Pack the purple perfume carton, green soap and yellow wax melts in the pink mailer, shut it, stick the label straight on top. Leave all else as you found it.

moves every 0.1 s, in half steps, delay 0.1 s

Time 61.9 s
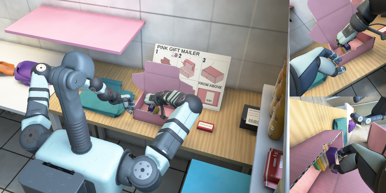C542 R505762533518582554407496536020t512521605i518553606m504554605r490552602e536682442 L478747510539591483468496405019t513476604i517445605m503445605r489445602e388679494

R499522496t502517496i499489497m500494498
R499510496t500506499i500496499m500498499r500499500
R499504498t499500500i500501500m500501500r500501500
Rt499500500
Rt500500499i500501500m500501500r500502500
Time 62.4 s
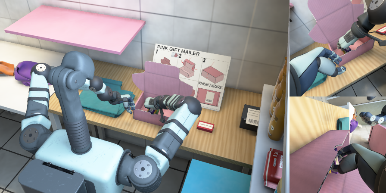C542 R505767533518582555407496536023t512519605i519555606m504555605r490552602e536686444 L478747510539591483468496405019t513476604i517445605m503445605r489445602e388679494

Rt500499500i500501500m500501500r500502500
Rt500497500i500503500m500503500r500504500
Rt500494500i500508499m500506500r500508500
Rt500495500m500506500r500509500
Rt500499500
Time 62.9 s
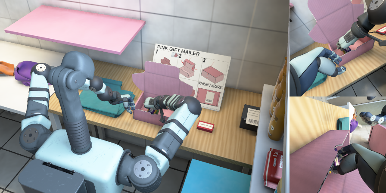C542 R505767533518582555407496536030t512516605i519558606m504559606r490556602e536686444 L478747510539591483468496405019t513476604i517445605m503445605r489445602e388679494

Ri499502500
hold
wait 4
R499498496
hold
hold
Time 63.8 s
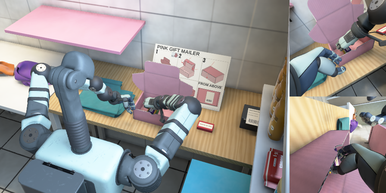C542 R504767533518582555407496536036t512515605i518563605m504563606r490563602e536686444 L478747510539591483468496405019t513476604i517445605m503445605r489445602e388679494

hold
R501476497
R501454497
R499446498
R501446497499500503500
R514442492497506514500
